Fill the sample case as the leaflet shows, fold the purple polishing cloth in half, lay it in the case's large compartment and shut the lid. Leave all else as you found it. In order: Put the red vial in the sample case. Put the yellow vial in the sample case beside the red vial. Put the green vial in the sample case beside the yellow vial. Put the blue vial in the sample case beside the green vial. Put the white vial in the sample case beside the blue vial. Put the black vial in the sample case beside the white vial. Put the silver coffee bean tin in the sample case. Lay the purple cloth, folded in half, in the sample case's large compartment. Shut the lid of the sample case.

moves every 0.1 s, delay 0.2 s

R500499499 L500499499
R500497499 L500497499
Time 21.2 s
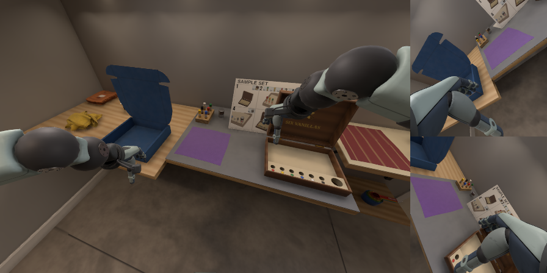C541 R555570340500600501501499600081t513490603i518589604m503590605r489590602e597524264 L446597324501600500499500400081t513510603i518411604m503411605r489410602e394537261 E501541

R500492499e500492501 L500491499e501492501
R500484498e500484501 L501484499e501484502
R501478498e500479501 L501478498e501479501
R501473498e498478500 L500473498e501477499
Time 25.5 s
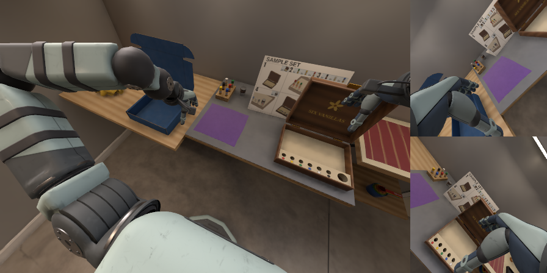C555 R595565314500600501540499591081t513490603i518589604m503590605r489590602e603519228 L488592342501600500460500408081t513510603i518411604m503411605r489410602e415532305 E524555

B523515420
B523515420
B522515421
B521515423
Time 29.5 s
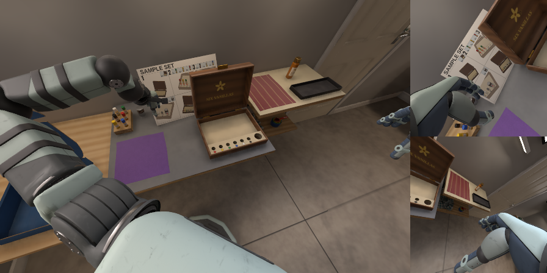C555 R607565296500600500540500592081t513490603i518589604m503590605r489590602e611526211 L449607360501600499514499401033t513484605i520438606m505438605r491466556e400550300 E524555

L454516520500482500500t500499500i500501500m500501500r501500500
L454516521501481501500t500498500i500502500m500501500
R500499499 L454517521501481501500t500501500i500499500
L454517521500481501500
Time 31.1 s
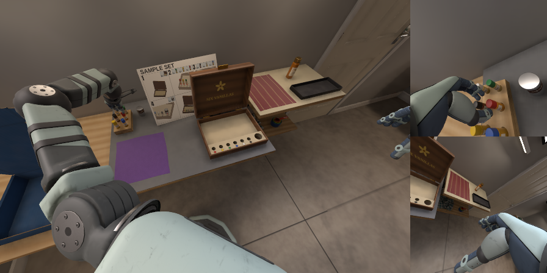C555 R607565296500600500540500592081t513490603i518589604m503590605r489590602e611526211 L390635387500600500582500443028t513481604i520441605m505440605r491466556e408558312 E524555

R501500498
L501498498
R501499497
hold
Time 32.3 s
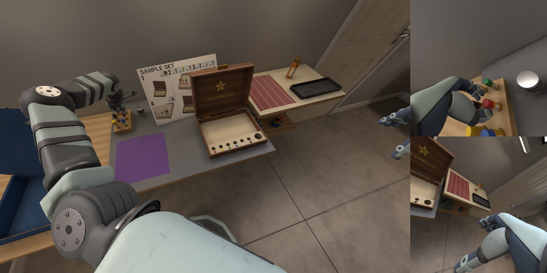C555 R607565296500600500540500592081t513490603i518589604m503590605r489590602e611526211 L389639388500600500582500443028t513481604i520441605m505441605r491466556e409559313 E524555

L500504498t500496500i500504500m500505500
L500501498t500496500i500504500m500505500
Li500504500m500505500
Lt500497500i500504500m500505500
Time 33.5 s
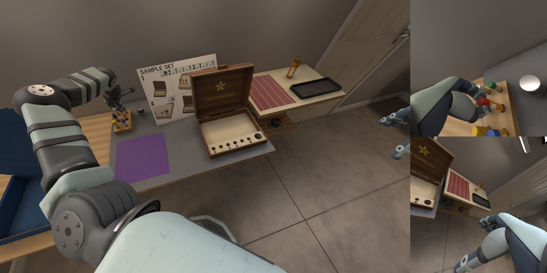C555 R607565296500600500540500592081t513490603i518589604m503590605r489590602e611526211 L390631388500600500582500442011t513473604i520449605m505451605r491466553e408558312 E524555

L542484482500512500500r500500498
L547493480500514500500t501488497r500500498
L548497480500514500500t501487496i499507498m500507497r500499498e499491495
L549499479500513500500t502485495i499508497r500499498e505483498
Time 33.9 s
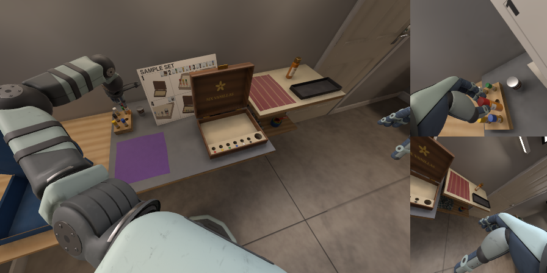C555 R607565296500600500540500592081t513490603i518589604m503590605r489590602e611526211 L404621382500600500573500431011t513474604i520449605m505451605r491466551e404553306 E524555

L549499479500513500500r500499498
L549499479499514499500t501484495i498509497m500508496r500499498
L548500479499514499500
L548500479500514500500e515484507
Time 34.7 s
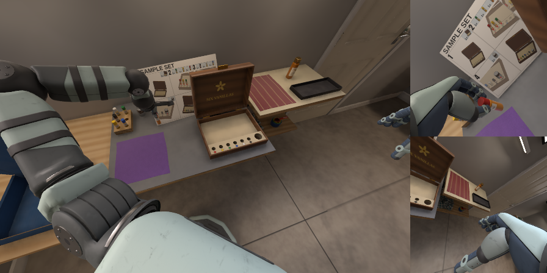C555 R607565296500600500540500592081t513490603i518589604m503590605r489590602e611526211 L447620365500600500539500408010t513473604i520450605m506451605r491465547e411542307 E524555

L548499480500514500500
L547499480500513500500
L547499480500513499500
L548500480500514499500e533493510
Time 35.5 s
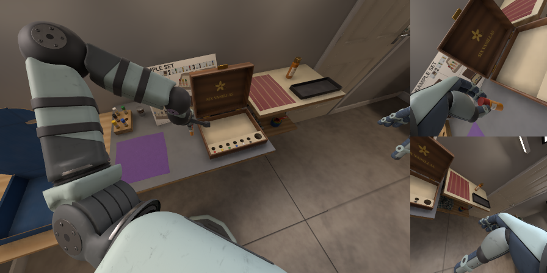C555 R607565296500600500540500592081t513490603i518589604m503590605r489590602e611526211 L489621349499600500498500400010t513473604i520450605m506451605r491465547e437531316 E524555

L544505481500512500500
L533514485499510500500
L521523491499506499500
L509525496500503499500
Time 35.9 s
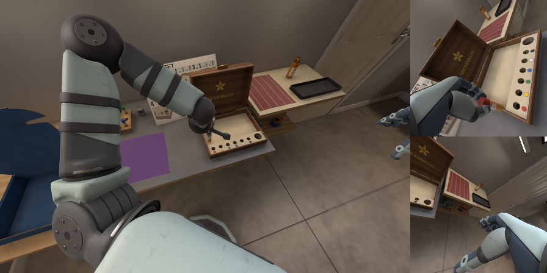C555 R607565296500600500540500591081t513490603i518589604m503590605r489590602e611526211 L509622341500600500479500402010t513473604i520450605m506451605r491465547e454529317 E524555

L501522498
L499513499
hold
hold
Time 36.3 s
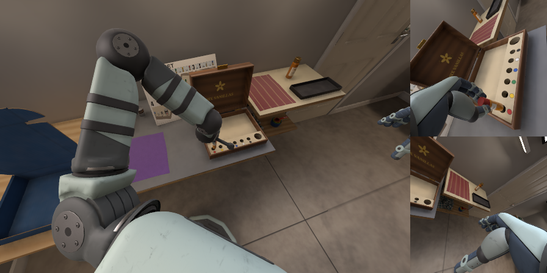C555 R607565296500600500540500592081t513490603i518589604m503590605r489590602e611526211 L513633339500600500475500403010t513473604i520450605m506451605r491465547e463535320 E524555

hold
hold
hold
L498500500
L497500500
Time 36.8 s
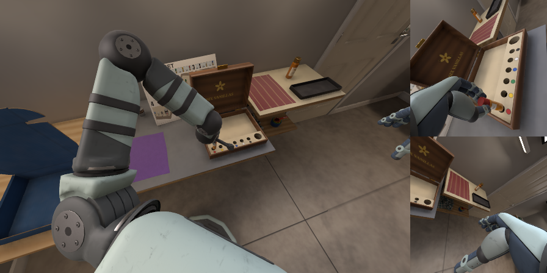C555 R607565296500600500540500592081t513490603i518589604m503590605r489590602e611526211 L513633339500600500475500403010t513473604i520450605m506451605r491465547e463535321 E524555

hold
hold
hold
L498505501501500501500
L497510502e502510505
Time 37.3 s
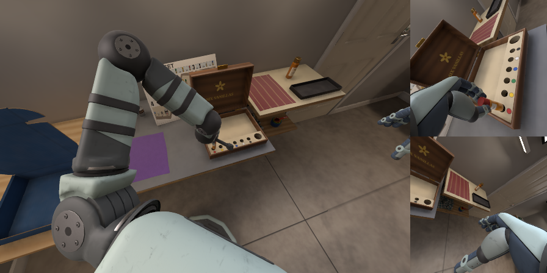C555 R607565296500600500540500592081t513490603i518589604m503590605r489590602e611526211 L513633339500600500475500403010t513473604i520450605m506451605r491465547e463535321 E524555

L497510501e501511506
L498508500
hold
L499501499
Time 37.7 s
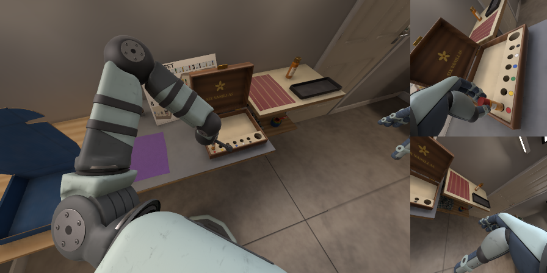C555 R607565296500600500540500592081t513490603i518589604m503590605r489590602e611526211 L512636340499600501475500403010t513473604i520450605m506451605r491465547e464538323 E524555

hold
hold
L499505499t502488496i499506498m499507497
L499511499t500496499i500502499m500502499
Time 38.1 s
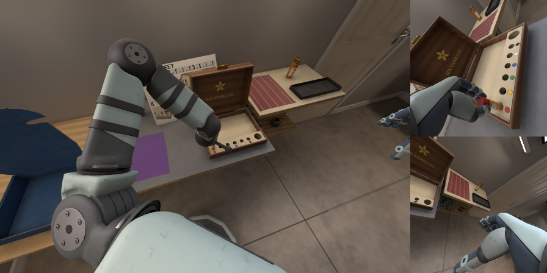C555 R607565296500600500540500592081t513490603i518589604m503590605r489590602e611526211 L512638340499600501475501403010t513473604i520450605m506451605r491465547e464540323 E524555

L499512499t500501500i500499500m500499500
L499510499
L499506499i500499500m500499500
Lt500501500i500499500m500499500
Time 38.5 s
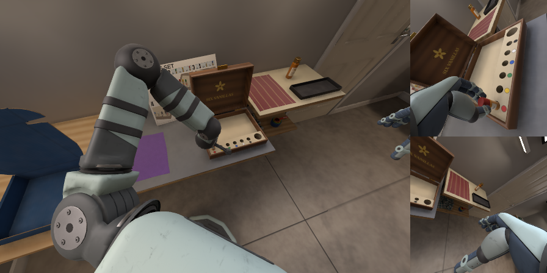C555 R607565296500600500540500592081t513490603i518589604m503590605r489590602e611526211 L512642340499600501475500403013t513475604i520449605m505450605r491465547e466542324 E524555

Lt500503500i500497500m500497500
Lt500507500i500493500m500490500r500501502
L499500500m500491500r500501504
L499494500t500503500m500494500r500501505
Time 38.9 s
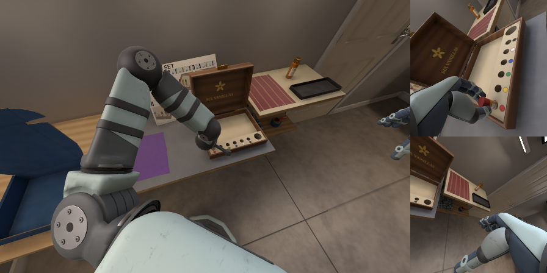C555 R607565296500600500540500592081t513490603i518589604m503590605r489590602e611526211 L512643340499600501475501403017t513477604i520446605m505448605r491465547e466543325 E524555

L499482500r500501505
L494471501500499500500r500501504
L483466503500496500500
L470470506501492500500
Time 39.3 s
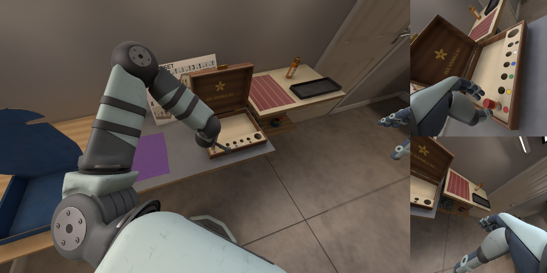C555 R607565296500600500540500592081t513490603i518589604m503590605r489590602e611526211 L512638340499600501475501403028t513481604i520441605m506440605r491466553e465541323 E524555

L457484509500489500500e463493495
L450496512500487500500e459502499
L448500513500486500500e460505497
L448500513500486500500
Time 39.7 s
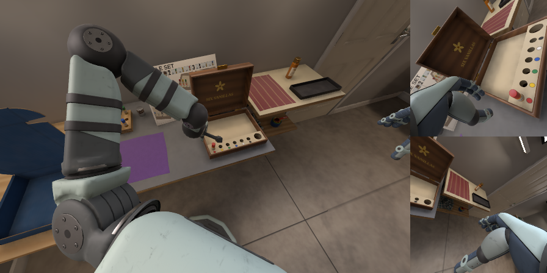C555 R607565296500600500540500592081t513490603i518589604m503590605r489590602e611526211 L495628345499600501491501400028t513481604i520441605m506440605r491467555e448533320 E524555

L449500512500486500500
L449499512500486500500
L449499512500486500500
L449499512500486500500
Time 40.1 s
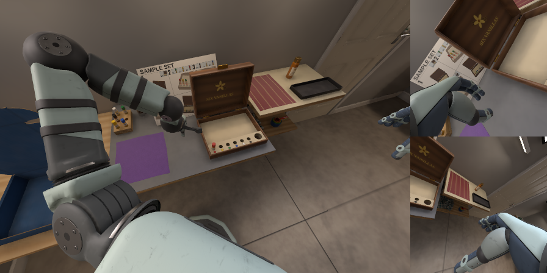C555 R607565296500600500540500592081t513490603i518589604m503590605r489590602e611526211 L472628350500600500512500401028t513481604i520441605m506440605r491467555e429535316 E524555

L449500513501486501500e462516486
L449500513501486501500
L449499513500486500500
L449498513500486500500
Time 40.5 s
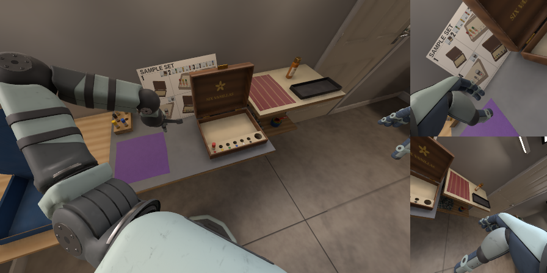C555 R607565296500600500540500592081t513490603i518589604m503590605r489590602e611526211 L450629356499600500533501406028t513481604i520441605m506440605r491467555e412542309 E524555

L449499512501486501500
L450499512501486501500
L449499512500486500500e481522486
L449500512500486500500e486516488
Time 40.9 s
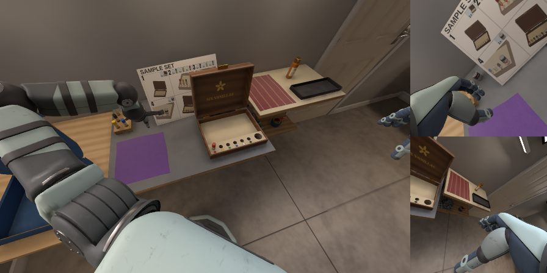C555 R607565296500600500540500592081t513490603i518589604m503590605r489590602e611526211 L428629362500600500552500415028t513481604i520441605m506440605r491467555e400551300 E524555

L449500511500486500500e495499492
L450499511500486501500e504484498
L450498511500486501500e507483502
L451499511500486500500
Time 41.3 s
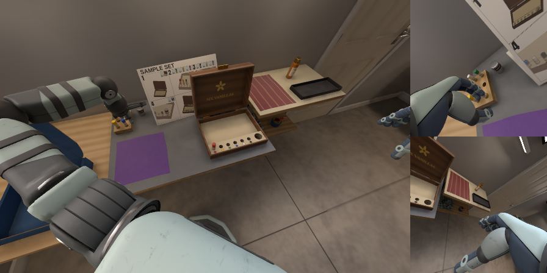C555 R607565296500600500540500592081t513490603i518589604m503590605r489590602e612526211 L408629367501600500567499426028t513481604i520441605m506440605r491467555e396554296 E524555

L452501512501486500500
L460507509501489501500
L476515504500494501500
L491515501500497500500
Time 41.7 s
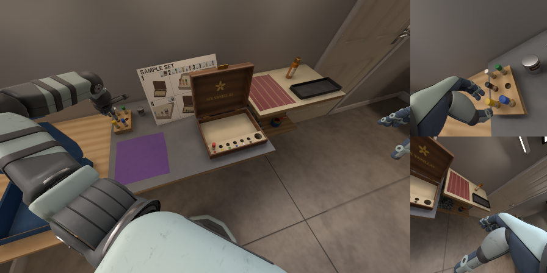C555 R607565296500600500540500592081t513490603i518589604m503590605r489590602e611526211 L386630372500600500581500441028t513481604i520441605m506440605r491467555e398551298 E524555

L498507499
hold
hold
hold
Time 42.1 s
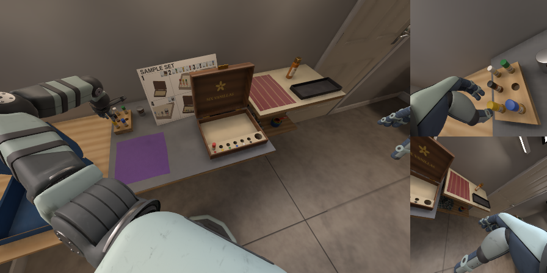C555 R607565296500600500540500592081t513490603i518589604m503590605r489590602e611526211 L382635373500600499583500445028t513481604i520441605m506440605r491467555e399554300 E524555

hold
hold
L502499498
hold
hold
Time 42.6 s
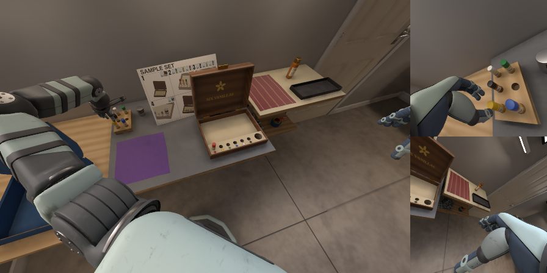C555 R607565296500600500540500592081t513490603i518589604m503590605r489590602e611526211 L382635373500600500583500444028t513481604i520441605m506440605r491467555e399554300 E524555

hold
L501504498
L501509498
L500511498
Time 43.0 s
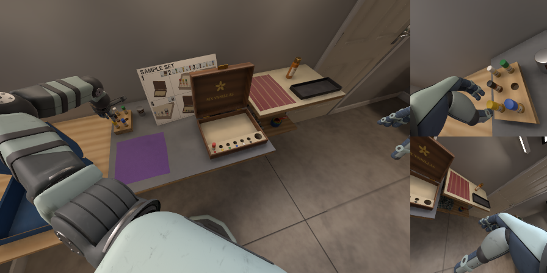C555 R607565296500600500540500592081t513490603i518589604m503590605r489590602e611526211 L383635373500600500583500444028t513481604i520441605m506440605r491467555e399554300 E524555

L500510498t499498500i500502500m500502500
L501510498t499495500i500505500m500505500
L501508499i500505500
L500504498t500495500i500505500m500505500
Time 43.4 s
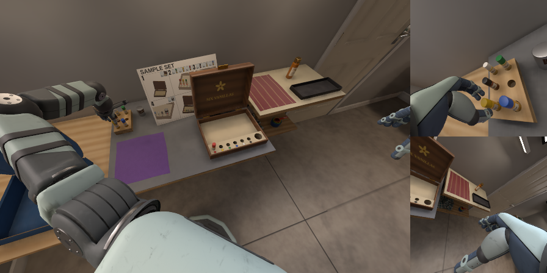C555 R607565296500600500540500592081t513490603i518589604m503590605r489590602e611526211 L383640373500600500583500444026t513480604i520442605m506441605r491467555e399556301 E524555

Lt500496500i500505500m500505500
Lt500496500i500505500m500505500
Lt500496500i500506500m500505500
L500498499t500499500i499501500m500501500
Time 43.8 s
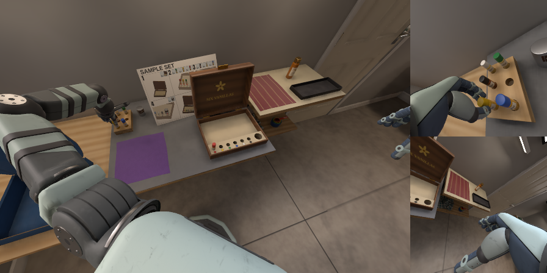C555 R607565296500600500540500592081t513490603i518589604m503590605r489590602e611526211 L383642373500600500583500444015t512475605i520448606m506447605r491467555e399557302 E524555

L500495499t501492498i499503499m500503499
L500488499t502485495i498506497m499505497r500500498
L501476499t502482494i499508497m499508496
L502465498r500500497e497489491
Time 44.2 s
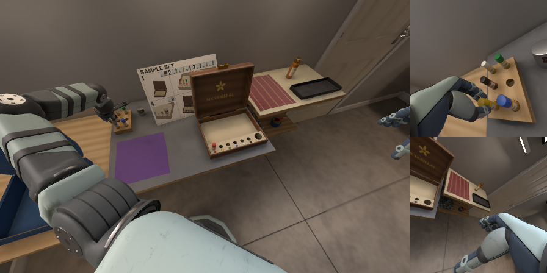C555 R607565296500600500540500592081t513490603i518589604m503590605r489590602e611526211 L383641373500600500583500444012t512474605i520449606m506449606r491467555e399556302 E524555

L511458496500503500500t502483494i498510496m500508496e497485489
L522459493500506500500r500500498e500480490
L537471490500510500500i498510497r500500498e504476492
L548487487500513500500e507478496
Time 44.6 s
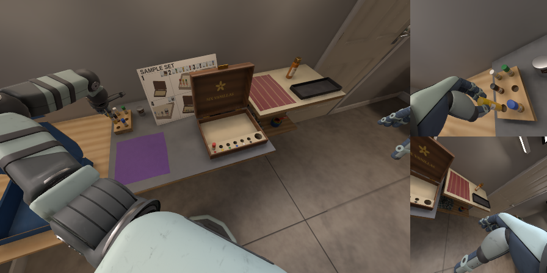C555 R607565296500600500540500592081t513490603i518589604m503590605r489590602e612526211 L386626372500600500581500442010t513473604i520450605m505450605r491467552e398551298 E524555

L553496487500514500500t501483494r500499498e508484500
L554499487500514500500e508490503
L553499487500514500500e509492506
L553499487500514499500t502483494r500499498e512491509
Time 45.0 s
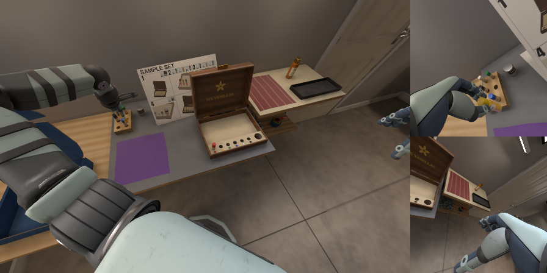C555 R607565296500600500540500591081t513490603i518589604m503590605r489590602e611526211 L407620368500600500569500427010t512473604i520450606m505450605r491466549e400542296 E524555

L553499486500514499500e516489511
L553499486500514500500e520487513
L554499487500514500500e524487516
L554499487499515499500e528487516
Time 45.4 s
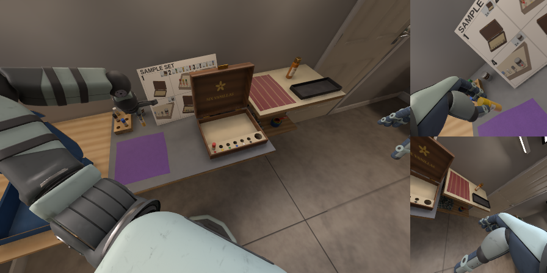C555 R607565296500600500540500592081t513490603i518589604m503590605r489590602e611526211 L430620362500600500552500415010t512473604i520450606m505450605r491465547e405538299 E524555

L553500487499515499500e530486515
L552500487500514499500e533487515
L552499487500514499500e535488514
L553499487500514499500e537490513
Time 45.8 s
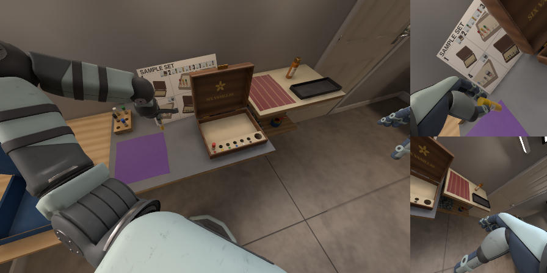C555 R607565296500600500540500592081t513490603i518589604m503590605r489590602e611526211 L454621357500600500532500405010t512473604i520450606m505450605r491465547e417532306 E524555

L553499487500514500500e538492512
L553499487500514500500
L552499488500514500500
L552499488500515499500
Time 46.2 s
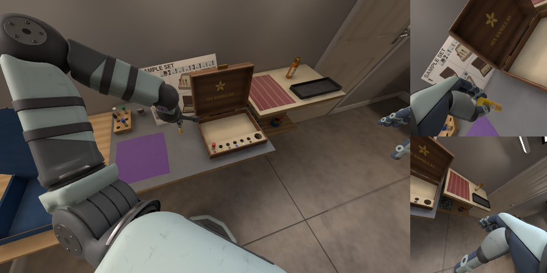C555 R607565296500600500540500591081t513490603i518589604m503590605r489590602e611526211 L477620352500600500511500401010t512473604i520450606m505450605r491465547e433527311 E524555

L552499488500515499500
L552500488500514499500
L552501488500514500500
L550504488500513500500
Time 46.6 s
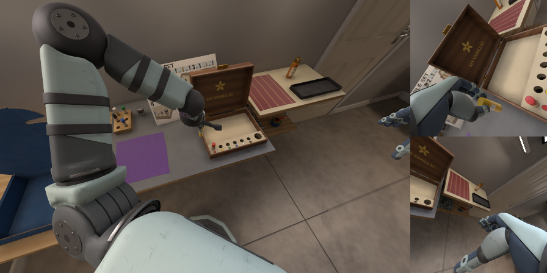C555 R607565296500600500540500591081t513490603i518589604m503590605r489590602e611526211 L501620347500600500489500401010t512473604i520450606m505450605r491465547e450524314 E524555

L538513490500510499500e529513507
L524523493500507499500e522519511
L511526497500504499500e517520511
L502524499
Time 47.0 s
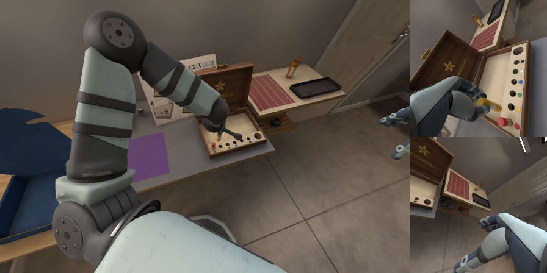C555 R607565296500600500540500591081t513490603i518589604m503590605r489590602e610526211 L520625343500600500472500404010t512473604i520450606m505450605r491465547e465527315 E524555

L499514499
L498504499
hold
hold
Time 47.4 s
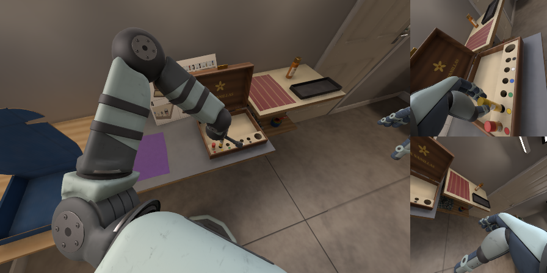C555 R607565296500600500540500592081t513490603i518589604m503590605r489590602e611526211 L522633342500600500470500405010t512473604i520450606m505450605r491465547e471534318 E524555

hold
hold
L498499500
L497499500
hold
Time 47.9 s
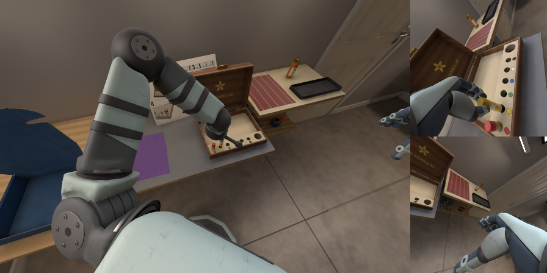C555 R607565296500600500540500592081t513490603i518589604m503590605r489590602e611526211 L522633343500600500470500405010t512473604i520450606m505450605r491465547e471534318 E524555

hold
hold
L500505500t503483494i498510496m499507497r500499499
L501509500
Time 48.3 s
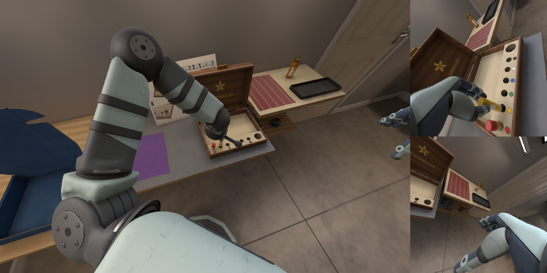C555 R607565296500600500540500592081t513490603i518589604m503590605r489590602e611526211 L522633343500600500470500405010t512473604i520450606m505450605r491465547e470534319 E524555

L501510499
L500508499
hold
Lt503488496i498507497m501505498
